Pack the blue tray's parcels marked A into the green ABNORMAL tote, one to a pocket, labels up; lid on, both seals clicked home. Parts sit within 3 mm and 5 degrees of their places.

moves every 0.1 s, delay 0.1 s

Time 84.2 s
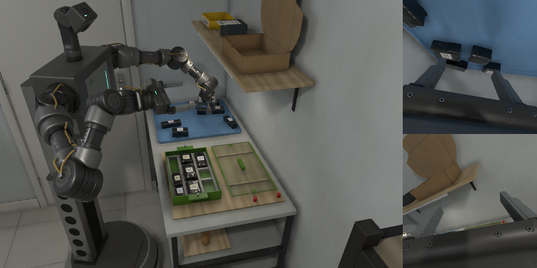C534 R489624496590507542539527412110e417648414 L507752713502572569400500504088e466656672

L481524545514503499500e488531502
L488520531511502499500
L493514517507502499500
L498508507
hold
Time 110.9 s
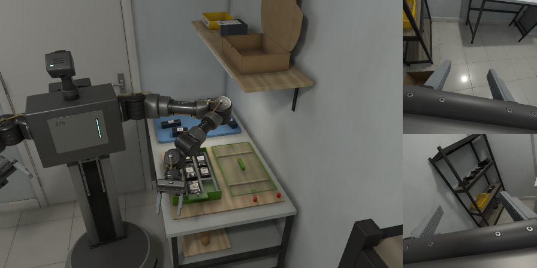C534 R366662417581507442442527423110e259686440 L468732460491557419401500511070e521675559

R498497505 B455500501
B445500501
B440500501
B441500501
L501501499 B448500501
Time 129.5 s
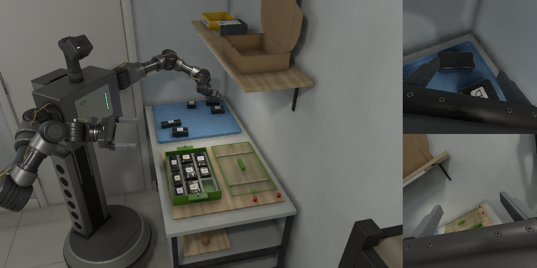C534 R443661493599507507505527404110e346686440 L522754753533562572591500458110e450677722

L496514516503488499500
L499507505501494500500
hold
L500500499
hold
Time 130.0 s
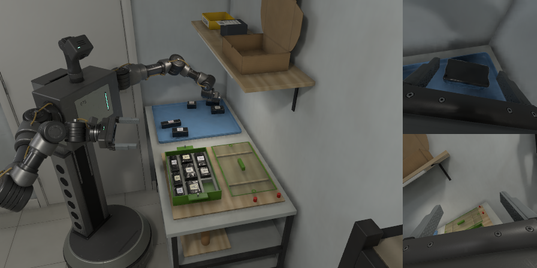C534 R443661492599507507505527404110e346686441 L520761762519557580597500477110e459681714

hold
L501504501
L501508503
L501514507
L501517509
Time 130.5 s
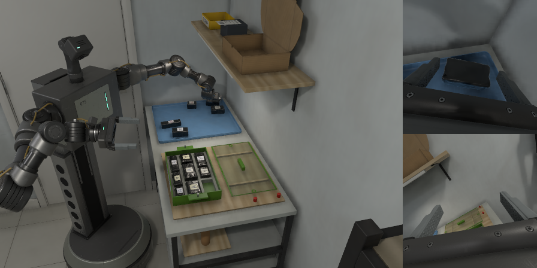C534 R443661492599507507505527404110e346686440 L520763762519557580597500477110e460682713

L502518509500499500500
L502515507
L501510505
L500506503
hold
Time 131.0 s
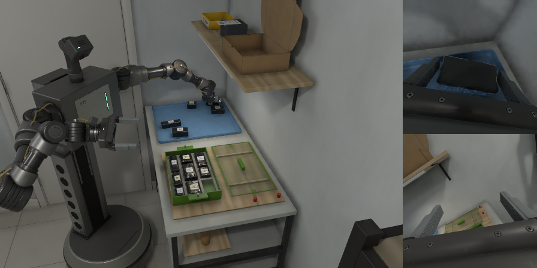C534 R443661492599507507505527404110e346686440 L521770766518557580598500478110e463688709

hold
hold
L500500499500500500480
hold
L500500500
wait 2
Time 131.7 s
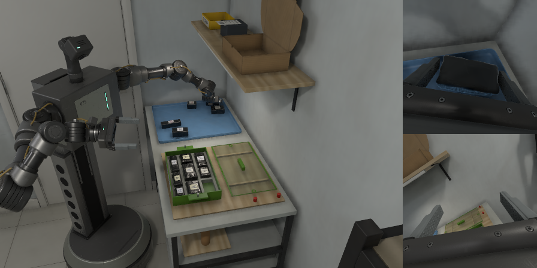C534 R443661492599507507505527404110e346686440 L521771766518557580598500478110e463688709

hold
hold
hold
hold
L500500500500500500490
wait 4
L500495500
L500490499
L503480496499503500500
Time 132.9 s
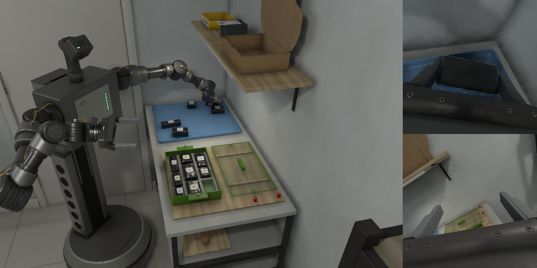C534 R443661492599507507505527404110e346686440 L521770766518557580597500478097e463688709

L507471491497506501500
L514466482494513502500
L520469473491519503500
L524476465489524505500
L525484460487527507500
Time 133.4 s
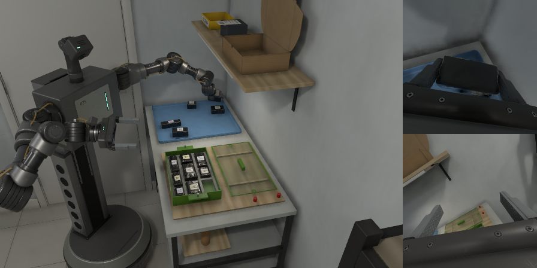C534 R443661492599507507505527404110e346686441 L527756758531566569591500458097e452678721

L522491457487530509500
L516495457488530510500
L512497456489530511500
L508499458490529512500
L504501458492530514500
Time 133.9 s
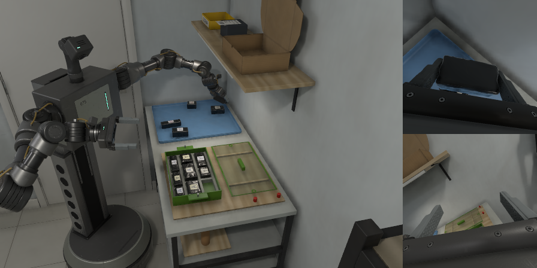C534 R443661492599507507505527404110e346686440 L536752739545582537563501422097e448676724

L501501459493530514500
L498502459495530515500
L496502461496529515500
L494502461498530516500
L491503462500529516500
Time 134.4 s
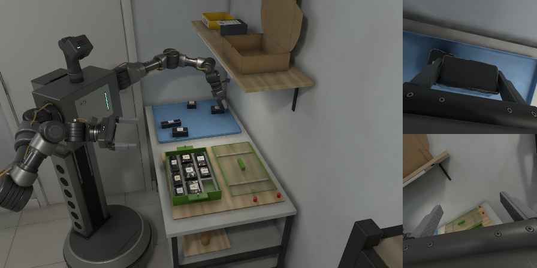C534 R443661493599507507505527404110e346686441 L537753718533594506515501401097e454674719

L490504463502529516500
L488505464503530516500
L487505466504530515500
L487504468506529514500
L486505469508529514500e524493461
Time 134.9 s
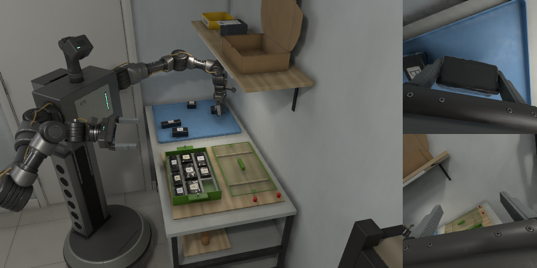C534 R443661492599507507505527404110e346686441 L531755700507600498464501407097e468671704

L486505470509530513500
L486506472510529512500
L486507473511529511500
L487508475513529509500
L488508476514530508500
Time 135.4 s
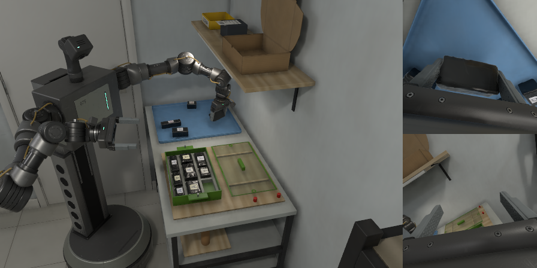C534 R443661492599507507505527404110e346686441 L525758685488598516422501437097e478669686

L489510478514529507500
L490511481514529505500
L492514484514529504500
L494515488514527502500
L496517491512522501500
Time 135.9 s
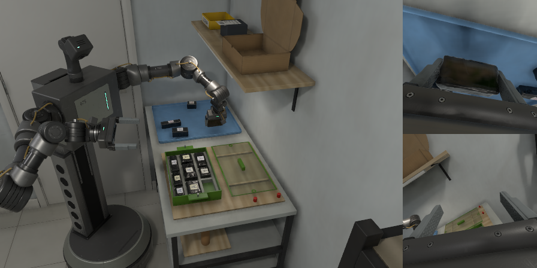C534 R443661492599507507505527404110e346686441 L520764674494589545401501485097e483670672

L498517494509516500500
L500513497505509500500
L500509500502504500500
L500504500
hold
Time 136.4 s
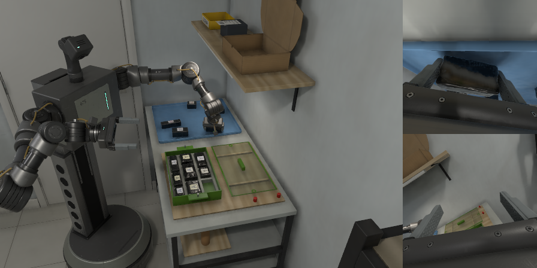C534 R443661492599507507505527404110e346686441 L519771672506582557401500510097e484675665

hold
hold
L500501500
L501502500500501500500
L501504500
L500504500
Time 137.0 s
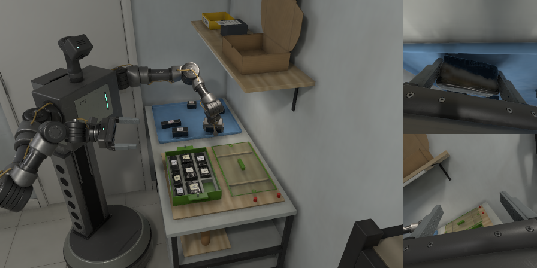C534 R443661492599507507505527404110e346686441 L519772671507582557401500511097e484676664

L500505500
L500506500
L500506500
L500500500
hold
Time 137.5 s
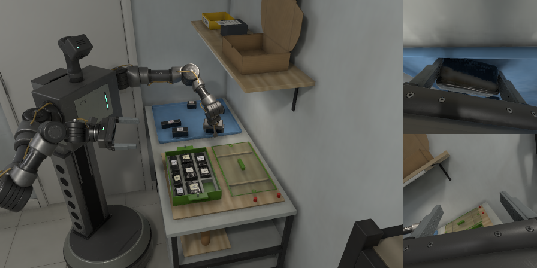C534 R443661492599507507505527404110e346686441 L519774671506582557401499512097e485677663

hold
hold
hold
hold
L500500501500500500513
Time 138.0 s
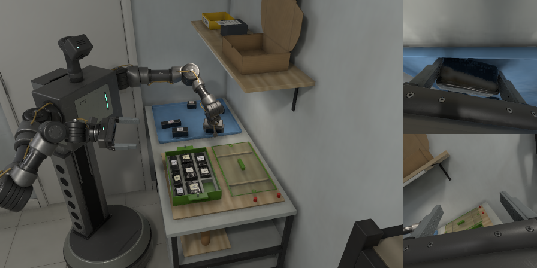C534 R443661492599507507505527404110e346686441 L519774671507582557401500511097e484677664

hold
hold
hold
hold
hold
L500499500495500500500
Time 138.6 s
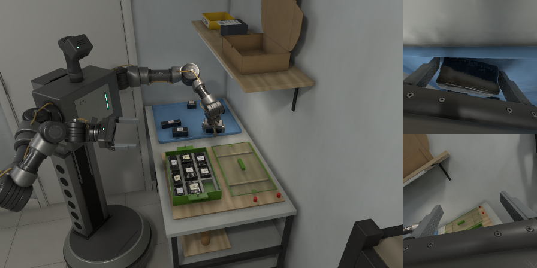C534 R443661492599507507505527404110e346686441 L519774672507582557401500511110e484677664

L500499501489500501500
L500498503480500502500
L499497503473500503500
L500496504468500504500
L500497503466500504500
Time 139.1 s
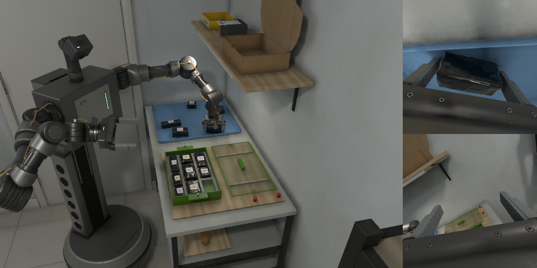C534 R443661492599507508505527404110e346686441 L519773672504595530401500511110e480673680

L501497503466500504500
L500498502465500504500
L500498503465500504500
L500499503465500504500
L501499503466500504500
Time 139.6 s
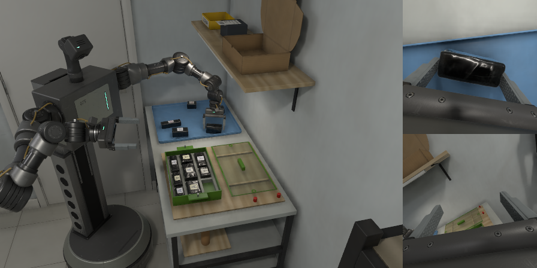C534 R443661492599507507505527404110e346686441 L519771674497596472401500511110e467675705

L501499504466500504500
L501499503467500504500
L500499503469500504500
L500499502476500503500
L499500502484500502500
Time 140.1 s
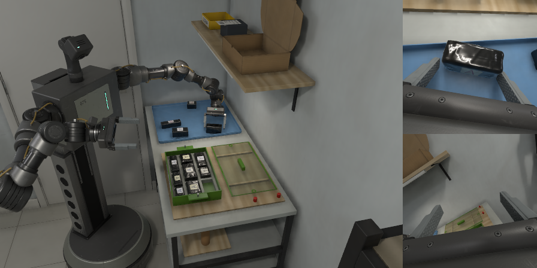C534 R443661492599507507505527404110e346686441 L520771676491566425401500512110e466688705

L499500500491500501500e497515499
hold
hold
hold
hold
L500500500500499500500
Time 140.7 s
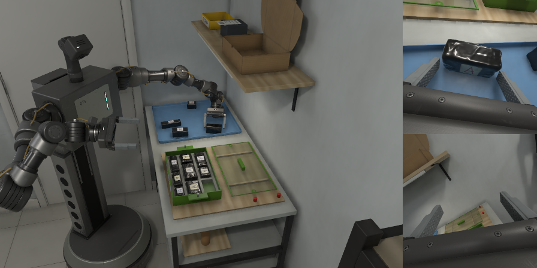C534 R443661492599507507505527404110e346686441 L519771676490557418401500512110e465695704

L500499500501498500480
hold
hold
hold
hold
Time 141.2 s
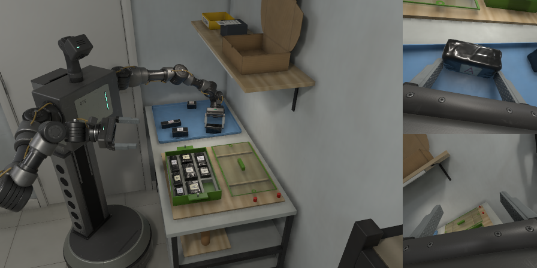C534 R443661492599507507505527404110e346686441 L519771676492558419400500510097e464694705

L500500500500500500492
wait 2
L500495500
L500490500
L499479499
L496470495501501500500
L492460487502502499500
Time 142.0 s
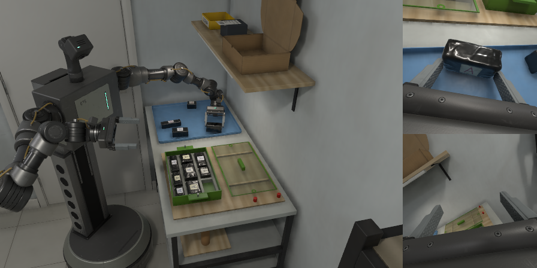C534 R443661492599507507505527404110e346686441 L519767676492558419400500510097e464690707

L485457478504504499500
L477460465507507499500
L472466455510509499500
L470473446512511498500
L471480443513511497500
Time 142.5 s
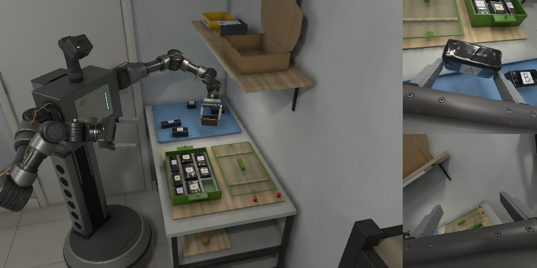C534 R443661493599507507505527404110e346686441 L511748662487566426402501518097e458673716

L474485440514512496500
L477488437515513495500
L481491436515514494500
L484492435515514493500
L487494436516515492500
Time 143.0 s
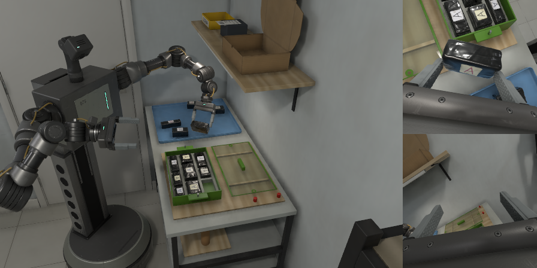C534 R443661493599507507505527404110e346686441 L499741632479583449408501539097e465665706

L490496435516516491500
L494498433517516490500
L499499433516516488500
L502500433516517486500
L505501433515517485500
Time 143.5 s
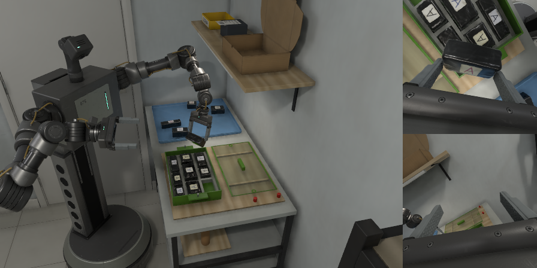C534 R443661492599507507505527404110e346686441 L495739599485597480422500562097e481653667

L509503433515518483500
L513504434514518482500
L516506434514520479500
L518508436513520478500
L520511440512521476500
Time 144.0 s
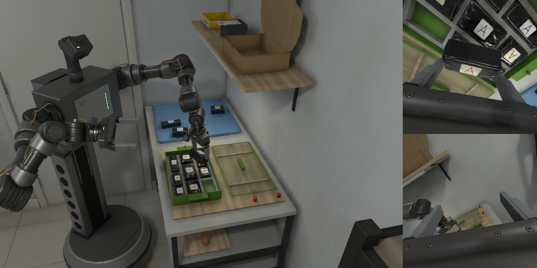C534 R443661492599507507505527404110e346686441 L500741566512599507445500584097e476649615

L520514446510520476500
L517519458507518478500
L514523470505515482500e479531469
L510525484503511488500e492531485
L506524493502506493500e499528496
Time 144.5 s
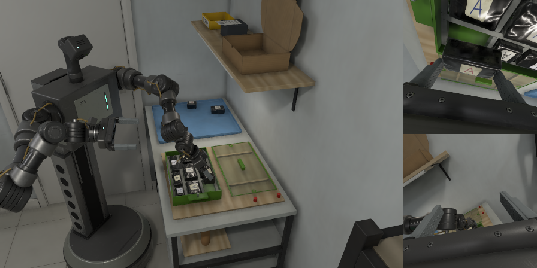C534 R443661492599507507505527404110e346686441 L508749541551585513475500597097e458661583

L503519499e502521500
L501512501500501499500e501510500
Le501503500
L500501501
hold
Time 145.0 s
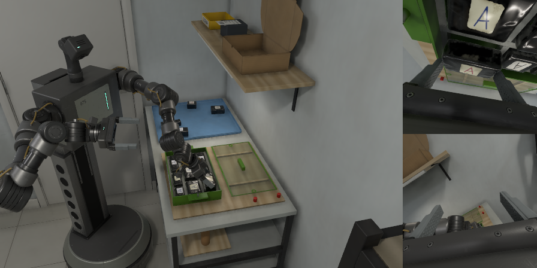C534 R443661492599507507505527404110e346686441 L510757539557582511481500598097e458670581

hold
hold
L500500500
L500502501
L500504501
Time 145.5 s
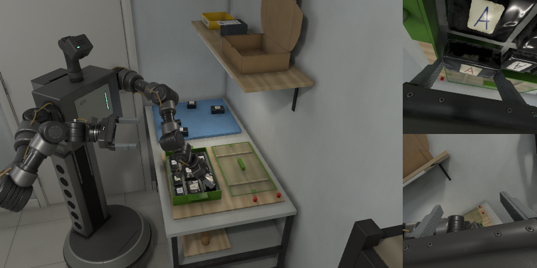C534 R443661492599507507505527404110e346686441 L510757539557582511481500598097e458670581

L501505501
L501505500e501509500
L500506500e503510502
L499506500
L500505501500499499500
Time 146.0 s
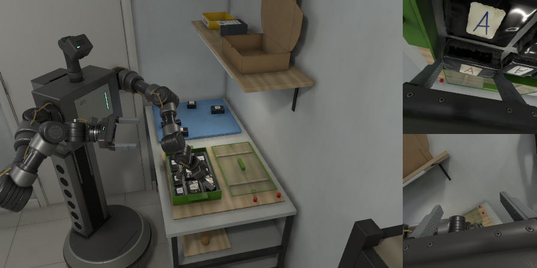C534 R443661492599507507505527404110e345686441 L510760539557582511481500598097e458673582

L500506500
L500505500
L500506500
L500506501
L500506501
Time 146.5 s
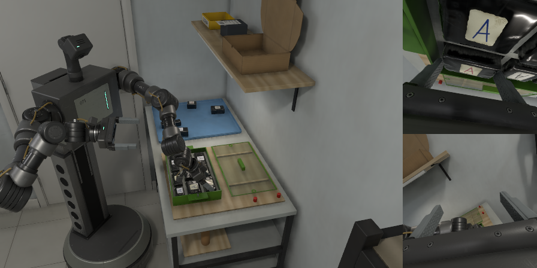C534 R443661492599507507505527404110e345686441 L510763539557581512480500598097e458676581

L499505500
L499504500
L500499500
L500499500
hold
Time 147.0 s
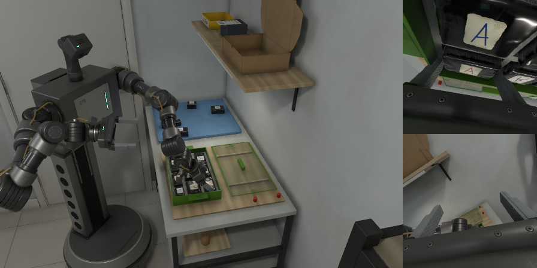C534 R443661492599507507505527404110e345686441 L510764539557581511480500598097e458677581

hold
hold
hold
L500500500500500500510
L500500500500500500505
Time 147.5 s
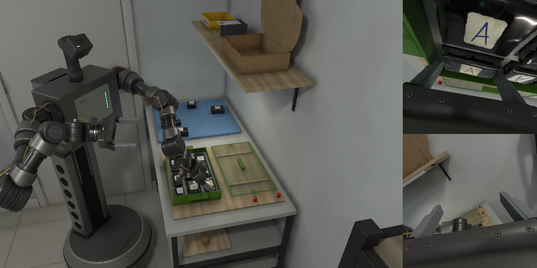C534 R443661492599507507505527404110e345686441 L510764539557581512480500598097e458677581

L499500500
hold
hold
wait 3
L500496500
L500491500
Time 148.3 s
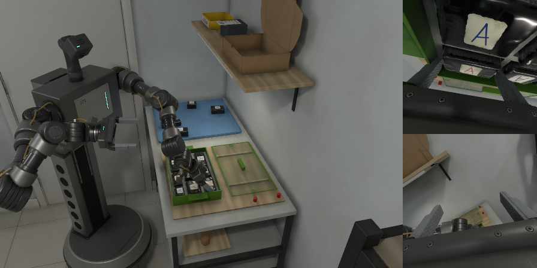C534 R443661492599507507505527404110e345686441 L510764539557581512480500598102e457677581

L500482500
L500475501
L501465501
L501460501
L500459500
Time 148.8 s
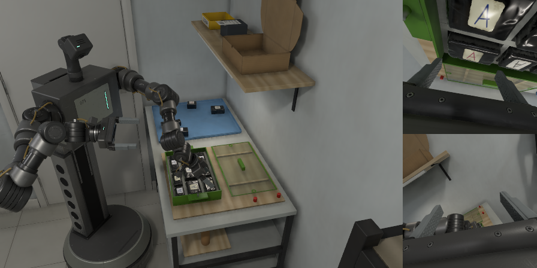C534 R443661492599507507505527404110e345686441 L510754539557581512480500598102e459669582

L499462500
L500472501
L501482501
L501492500
hold
